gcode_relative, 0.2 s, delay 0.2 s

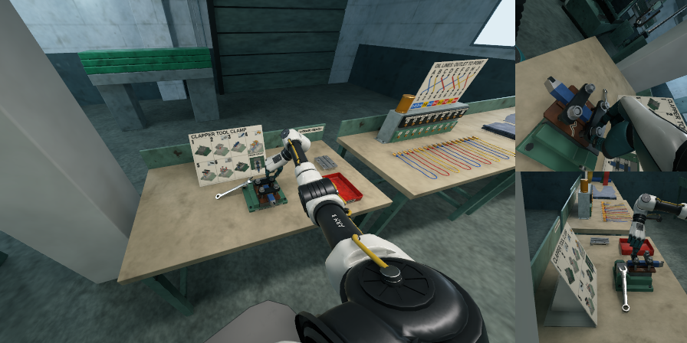R 567 -450 990, 23 -6 -97, 27 96 1, 6, tips 18 32 124, 16 61 126, 7 45 62, -10 43 56, -22 42 51. Base. Camera 64 -51 1568, 64 -41 -65, -53 -85 0

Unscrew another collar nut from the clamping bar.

G91 G1 X0.4 Y-0.6 Z-0.7 A0.1 B0.6 C-10.1 S6.0
M100 (thumb) 1.8 -12.2 3.0
M100 (index) -1.1 12.1 4.0
